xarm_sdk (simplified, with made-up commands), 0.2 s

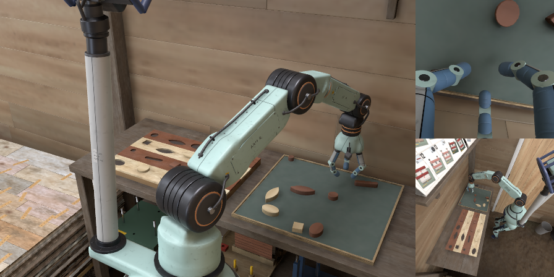R 626 -179 75, 3 0 -100, 28 96 1, 43, tips 0 -29 147, 26 14 147, -26 15 147. Base. Camera -691 -475 904, 74 47 -48, 52 -85 -3
arm.set_servo_cartesian([626.2, -178.8, 75.4, 179.3, 1.8, 163.7])
arm.set_gripper_position(256)
arm.move_thumb(0.0, -29.0, 147.1)
arm.move_index(25.5, 14.4, 146.8)
arm.move_middle(-25.9, 15.2, 146.7)
base.move(0.0, 0.0, 0.0)

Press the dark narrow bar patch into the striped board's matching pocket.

arm.set_servo_cartesian([629.9, -213.9, 75.4, 179.5, 2.2, 167.0])
arm.set_gripper_position(261)
arm.move_thumb(0.0, -29.1, 147.1)
arm.move_index(25.7, 14.4, 146.8)
arm.move_middle(-26.6, 15.1, 147.2)
